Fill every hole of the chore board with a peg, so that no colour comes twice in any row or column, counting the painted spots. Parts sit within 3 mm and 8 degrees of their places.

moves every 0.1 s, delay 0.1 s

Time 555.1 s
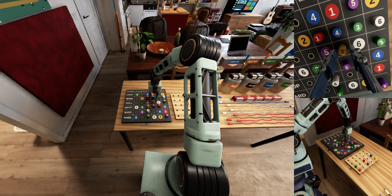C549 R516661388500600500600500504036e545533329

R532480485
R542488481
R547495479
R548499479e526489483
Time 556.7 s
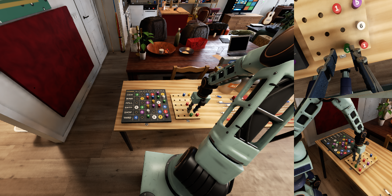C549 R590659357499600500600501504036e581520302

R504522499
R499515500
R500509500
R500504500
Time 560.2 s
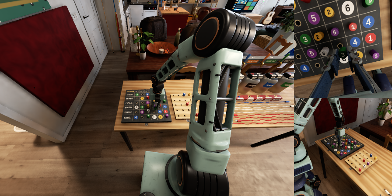C549 R517660364500600500600500504021e544521319

R498509501
R500504500
hold
hold
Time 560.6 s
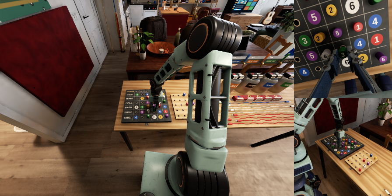C549 R516663364500600500600500504021e543523320

R500502500
R500505500
R500509500
R500510500
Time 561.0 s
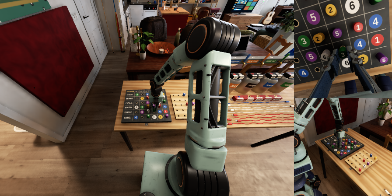C549 R516665364500600500600500504021e543524321

R500509500
R500507500
R500504500
hold
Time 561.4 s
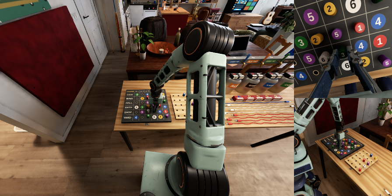C549 R516668364500600500600500504021e542525323

hold
R500502500500500500515
R500501500
hold
R501498500
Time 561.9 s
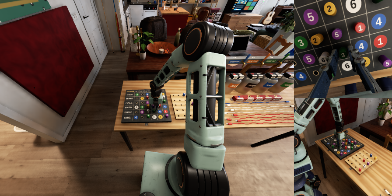C549 R516668364500600500600500504036e542525323

R500494500
R500489500
R502481500
R507475502
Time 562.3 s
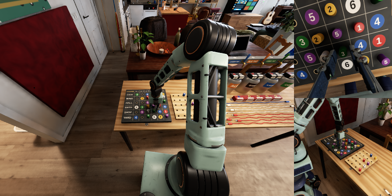C549 R517665364500600500600500504036e543522320

R522475506
R538480510
R548490512
R552497512
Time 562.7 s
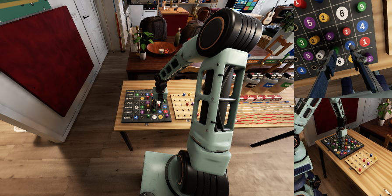C549 R526656366500600500600500504036e549519315

R552500512
R552500513e528507500
R552500513e528509500
R553500513e527510499
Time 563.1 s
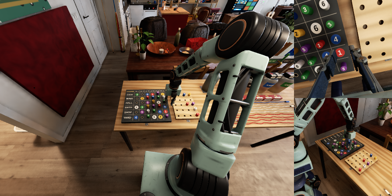C549 R548655372499600500600501504036e562521314

R551501512e525511500
R552501512e524512500
R552502513e524514501
R551505513e523517502
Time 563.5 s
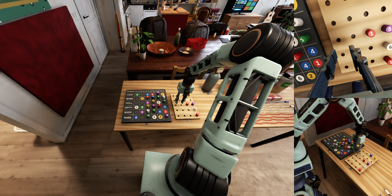C549 R574655379499600500600501504036e577528314

R542512510e519519505
R530520507e515520508
R514523504500500499500e509517509
R504523501
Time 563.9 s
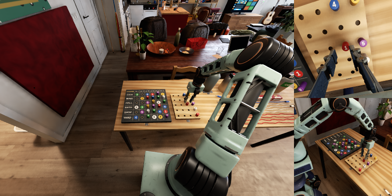C549 R589660383499600500600501504036e583534317

R500517500
R500510500
R499504500
hold
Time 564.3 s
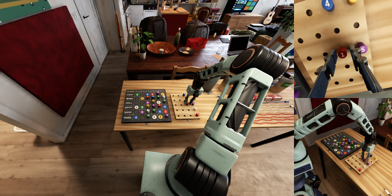C549 R591668384500600500600500504036e584539320

hold
R500500500
R500500500500500500476
hold
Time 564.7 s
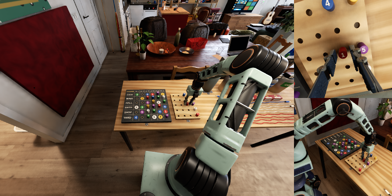C549 R591668384500600500600500504035e584539320

hold
hold
hold
hold
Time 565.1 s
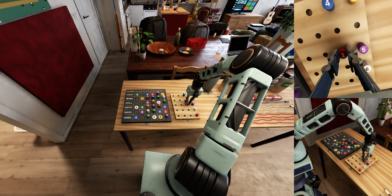C549 R590668384500600500600500504021e584539320

hold
R500496500
R500490500
R498480499
R494473498
R481473494
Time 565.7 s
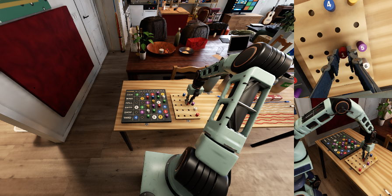C549 R590662383500600500600500504021e582534316

R466477489
R456486487
R450494485
R449499484
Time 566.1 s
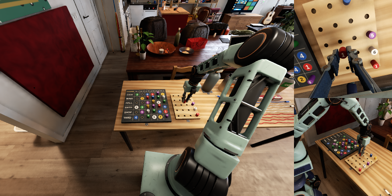C549 R577653379500600500600500504021e575526313

R448500484
R448500484
R449500484e478490498
R449500484e478492498
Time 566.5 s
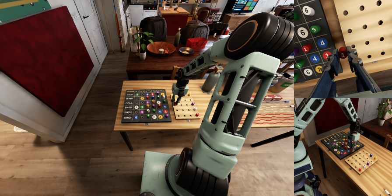C549 R555653371500600500600500504021e564520312

R449500484e476493499
R449500484e475493500
R449499484e475494500
R448500484e475496499
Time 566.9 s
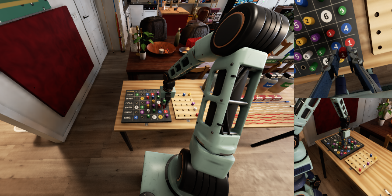C549 R532653364500600500600500504021e553516312

R449501484e474498500
R450500484e474499500
R451501485e475500501
R456507486e476504504
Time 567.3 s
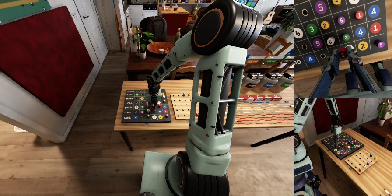C549 R510653356500600500600500504021e541515311

R463513488e477507507
R475518492e481510510
R485519496e486511511
R493516498e492508509
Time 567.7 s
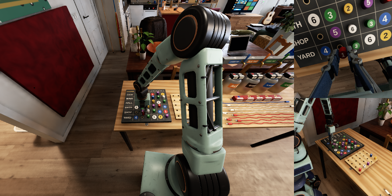C549 R493660350500600499600500504021e529520316

R498510499501500500500e496505505
Re499502502
R500501500
hold
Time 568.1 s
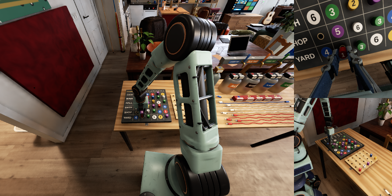C549 R492664350500600500600500504021e528521317

R500500501
hold
R500502500
R499505499
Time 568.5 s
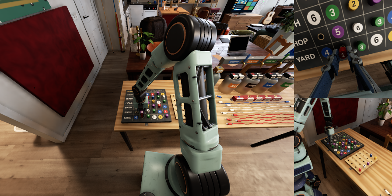C549 R492664350500600500600500504021e527521317

R499509500
R500510500
R500509500
R500507500
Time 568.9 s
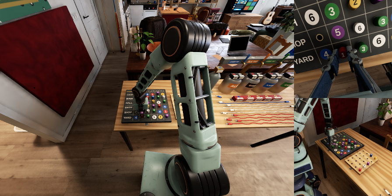C549 R492668350500600500600500504021e526524319

hold
hold
R501501499
R501500499
R501501499
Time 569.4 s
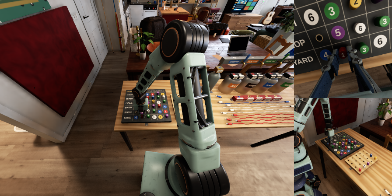C549 R492668350500600500600500504021e526524319

hold
R500502500
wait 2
R500501500500500500515
hold
R500500500
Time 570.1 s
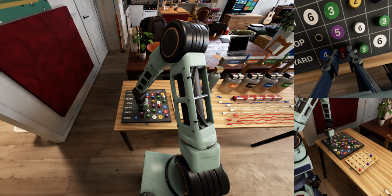C549 R492668350500600500600500504022e525524319

R500498500
R500494500
R501489500
R502480501
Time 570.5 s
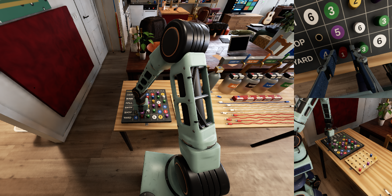C549 R492667350500600500600500504036e526522318

R506474504
R520475513
R535481521
R544490527
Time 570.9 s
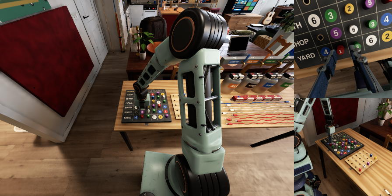C549 R496658353500600500600500504036e532518314

R546497527
R546500528
R548500529500500500500
R547500528
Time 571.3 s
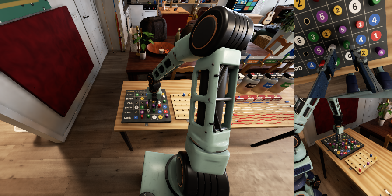C549 R518655367500600500600500504036e547520317

R546500527
R547501528
R547501528e526514507
R547500528e526516507
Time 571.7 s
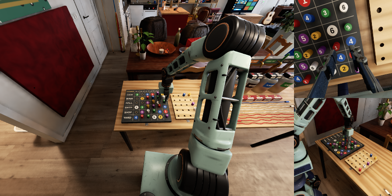C549 R536655378500600500600500504036e556523319

R547500528
R547500528
R547501528
R547501528
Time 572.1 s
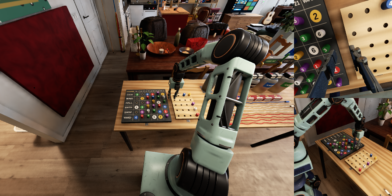C549 R557654391499600500600501504036e567531323

R548501528
R546502528
R544504527
R536512522
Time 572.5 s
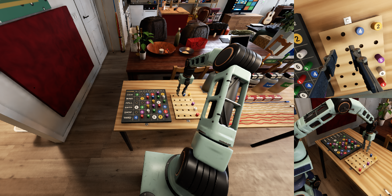C549 R577655403499600500600501504036e575542327

R527520516
R515524509
R505523503
R500517500
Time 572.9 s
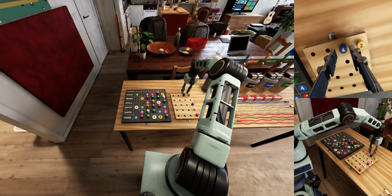C549 R589662411499600500600501504036e579556332

R499511500
hold
hold
hold
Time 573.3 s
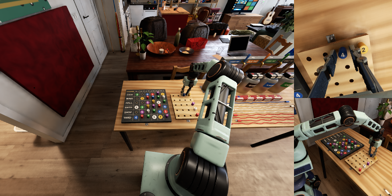C549 R589668411500600500600500504036e579558333

R500500500
R500500500500500500476
hold
hold
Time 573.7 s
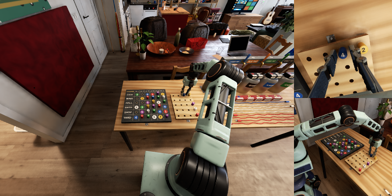C549 R589668411500600500600500504026e579558333

hold
hold
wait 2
R500496500
R500490500
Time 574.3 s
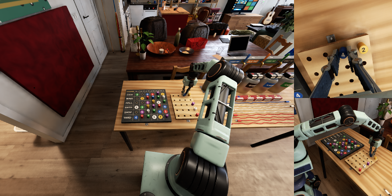C549 R589668411500600500600500504021e579558333

R498481500
R494474499
R481473496e494478493
R466476492499500500500e489474493
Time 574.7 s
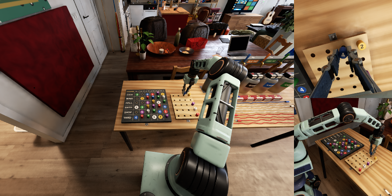C549 R588660411500600501600500504021e578553332

R457486490e483476495
R451494490e480480497
R448499489e479483498
R448499489e479485499
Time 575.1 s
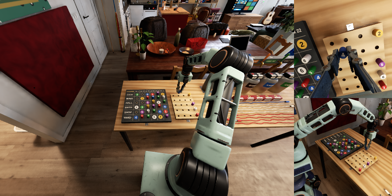C549 R571653407500600500600500504021e571542329

R449500489
R448500489
R448500489
R447500489
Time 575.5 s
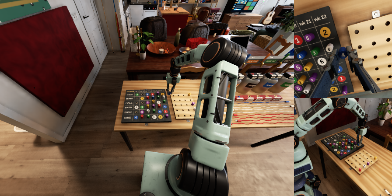C549 R548653401500600500600500504021e561536329

R449500489
R448500489
R449500489
R448500489
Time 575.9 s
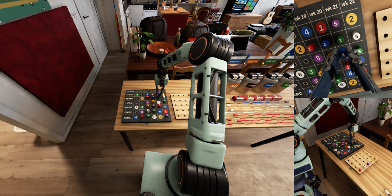C549 R522653395500600500600500504021e546533329

R448500489e477500501
R449502489
R457508491
R463513492
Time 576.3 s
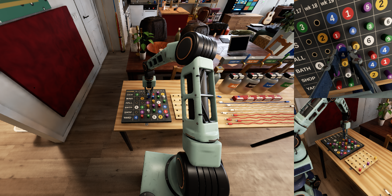C549 R500654390500600499600500504021e535534330

R475517495
R486519497501500501500
R494516499
R498511499
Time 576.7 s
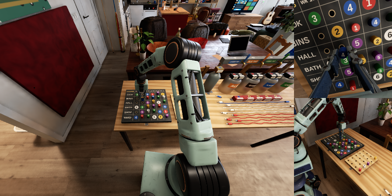C549 R491660388500600500600500504021e531537331

hold
hold
hold
hold
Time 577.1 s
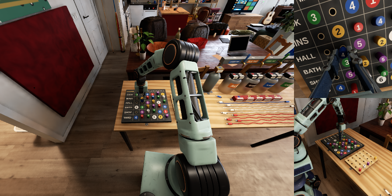C549 R490663388499600500600501504021e530538332

R500502500
R501504500
R501508500
R500510500
R500510500
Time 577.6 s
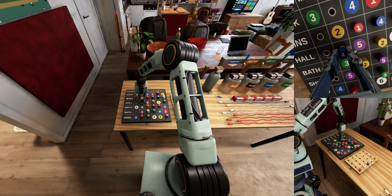C549 R490666388499600500600501504021e530540333

R500507500500500499500
R500504500
hold
hold
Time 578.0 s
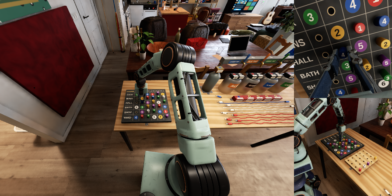C549 R490668388500600500600500503021e529541334

R500501499500500500515
hold
R500500500
R500498500
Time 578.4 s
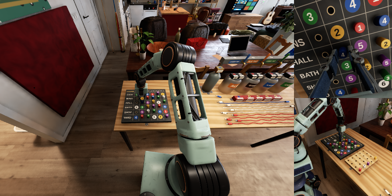C549 R490668387500600500600500503036e529541334

R500494500
R500489500
R502481500
R508474499
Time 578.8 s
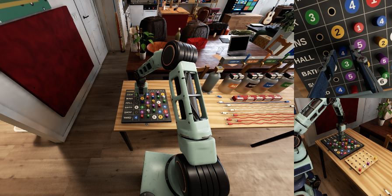C549 R490664387500600500600500504036e529540333

R524475496
R540482493
R550490492e533484489
R553496491
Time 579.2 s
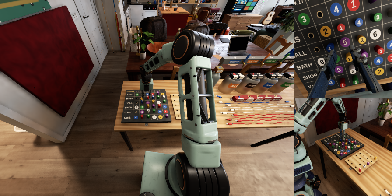C549 R506655385500600501600500504036e540530327

R555500490
R555500490
R554500491499500500500
R554500491
